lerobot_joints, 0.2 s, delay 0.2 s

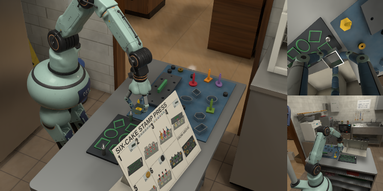R joints 26 27 95 3 52 -44, 463 -230 119, 1 -1 -100, 96 29 0, 40, tips 0 -32 146, 19 11 144, -27 16 146. Torso joints 303. Base. Camera 869 -1511 1211, -23 76 -61, 95 30 2
{"j1.pos": 26.2, "j2.pos": 26.7, "j3.pos": 95.2, "j4.pos": 2.6, "j5.pos": 52.3, "j6.pos": -44.3, "grip.pos": 28, "thumb_x.pos": 0.0, "thumb_y.pos": -31.7, "thumb_z.pos": 146.4, "index_x.pos": 18.7, "index_y.pos": 11.1, "index_z.pos": 144.2, "middle_x.pos": -26.6, "middle_y.pos": 16.1, "middle_z.pos": 146.2, "t1.pos": 303.0, "forward.pos": 0.0, "left.pos": 0.0, "turn_left.pos": 0.0}

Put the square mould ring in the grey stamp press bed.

{"j1.pos": 30.3, "j2.pos": 31.7, "j3.pos": 95.9, "j4.pos": 3.3, "j5.pos": 46.8, "j6.pos": -51.5, "grip.pos": 18, "thumb_x.pos": 0.0, "thumb_y.pos": -21.5, "thumb_z.pos": 143.4, "index_x.pos": 16.7, "index_y.pos": 8.1, "index_z.pos": 143.2, "middle_x.pos": -18.0, "middle_y.pos": 5.0, "middle_z.pos": 142.2, "t1.pos": 302.9, "forward.pos": 0.1, "left.pos": 0.2, "turn_left.pos": 0.0}
